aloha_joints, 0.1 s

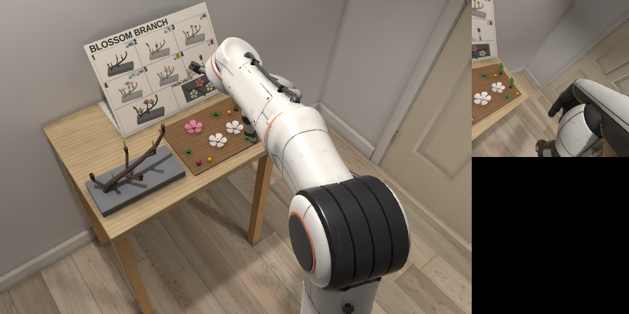R joints 37 9 101 -56 68 51, 443 -427 261, -11 3 -99, -3 -100 -3, 35, tips 21 27 177, 22 105 178, 9 62 106, -14 57 94, -31 56 85. Torso joints 480. Base. Camera 124 175 997, 34 -52 -79, -81 -59 4
[0.654, 0.165, 1.762, -0.985, 1.183, 0.888, 0.25, 0.021, 0.027, 0.177, 0.022, 0.105, 0.178, 0.009, 0.062, 0.106, -0.014, 0.057, 0.094, -0.031, 0.056, 0.085, 0.480, 0.000, 0.000, 0.000]

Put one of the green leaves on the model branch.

[0.560, 0.358, 1.545, -1.117, 1.470, 1.042, 0.26, 0.021, 0.027, 0.176, 0.021, 0.105, 0.178, 0.009, 0.062, 0.105, -0.014, 0.057, 0.094, -0.030, 0.056, 0.085, 0.480, 0.000, 0.000, 0.000]
